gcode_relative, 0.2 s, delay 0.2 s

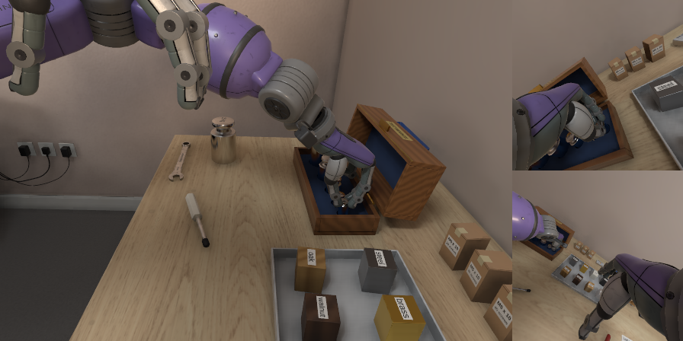R 412 82 317, 0 0 -100, 100 0 0, 96, tips 15 -12 123, 21 106 124, 4 106 125, -13 107 122. L 680 318 56, 5 1 -100, -98 -17 -5, 8, tips 15 -34 124, 23 -56 126, 6 -58 126, -10 -43 56. Camera 511 -146 380, 2 86 -50, 100 -1 3

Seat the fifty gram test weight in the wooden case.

T2 G91 G1 X0.1 Y-0.1 Z-5.3 A0.0 B0.0 C0.0 S0.0
